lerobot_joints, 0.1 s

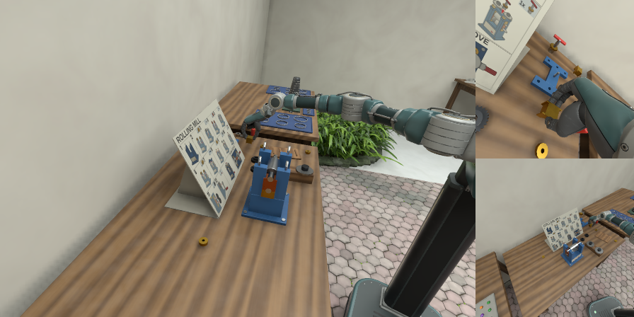R joints 98 131 -103 45 95 -44 -12, -111 -860 825, -4 -2 -100, 23 -97 1, 24, tips 15 27 124, 24 66 125, 6 66 125, -10 41 57, -21 41 52. Torso joints 604. Base. Camera 945 -334 1362, -76 -42 -49, -52 85 8
{"j1.pos": 98.1, "j2.pos": 130.9, "j3.pos": -102.9, "j4.pos": 44.9, "j5.pos": 95.5, "j6.pos": -43.6, "j7.pos": -11.8, "grip.pos": 25, "thumb_x.pos": 15.1, "thumb_y.pos": 27.1, "thumb_z.pos": 124.0, "index_x.pos": 23.7, "index_y.pos": 65.7, "index_z.pos": 125.4, "middle_x.pos": 5.6, "middle_y.pos": 66.1, "middle_z.pos": 124.7, "ring_x.pos": -9.7, "ring_y.pos": 41.2, "ring_z.pos": 57.2, "little_x.pos": -21.5, "little_y.pos": 40.9, "little_z.pos": 52.0, "t1.pos": 603.9, "forward.pos": 0.0, "left.pos": 0.0, "turn_left.pos": 0.0}

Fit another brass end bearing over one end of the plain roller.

{"j1.pos": 98.1, "j2.pos": 131.0, "j3.pos": -102.6, "j4.pos": 45.2, "j5.pos": 95.7, "j6.pos": -43.9, "j7.pos": -12.4, "grip.pos": 9, "thumb_x.pos": 17.1, "thumb_y.pos": 48.9, "thumb_z.pos": 117.0, "index_x.pos": 21.8, "index_y.pos": 53.2, "index_z.pos": 121.3, "middle_x.pos": 5.4, "middle_y.pos": 55.9, "middle_z.pos": 121.0, "ring_x.pos": -10.5, "ring_y.pos": 41.9, "ring_z.pos": 56.7, "little_x.pos": -21.4, "little_y.pos": 41.5, "little_z.pos": 50.6, "t1.pos": 604.0, "forward.pos": 0.0, "left.pos": 0.0, "turn_left.pos": 0.0}
